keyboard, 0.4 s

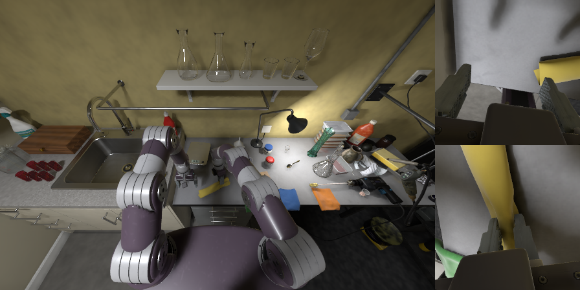R 24 863 456, 11 96 -27, -36 30 88, 20. L -179 810 405, 1 99 -10, 100 0 1, 92. Base. Head 0 48. Camera 1698, 0 74 67, 100 0 0

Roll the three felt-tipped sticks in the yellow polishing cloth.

R> x2
